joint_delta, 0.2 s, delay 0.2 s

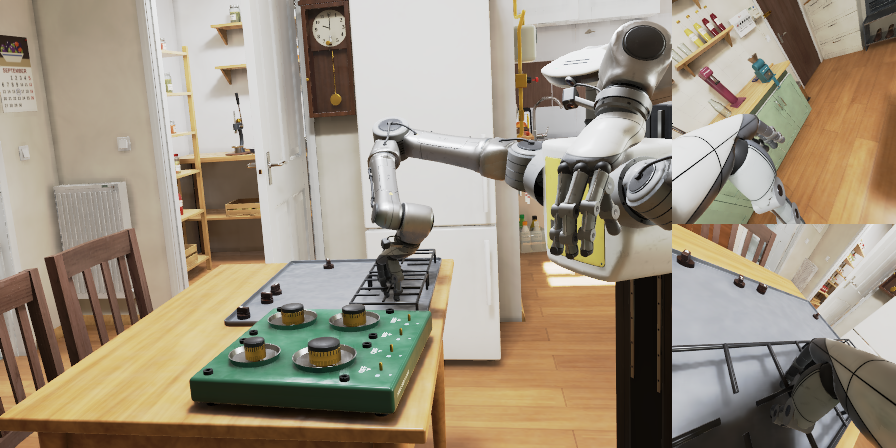R joints 90 71 -105 128 -112 95 -26, 436 -339 33, 0 -1 -100, 23 -97 1, 15, tips 15 28 134, 17 71 136, 6 47 80, -11 43 71. L joints 40 129 -32 121 95 -62 58, 472 569 352, 0 -1 -100, -85 -53 0, 104, tips 9 10 133, 25 -112 135, 6 -113 135, -11 -113 131. Torso joints 589. Base. Camera 960 1299 539, -23 -96 -18, -97 25 -8

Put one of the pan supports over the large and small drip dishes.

R499501500501498499500492t500504500i500492500m500500501r500500501 B500500500
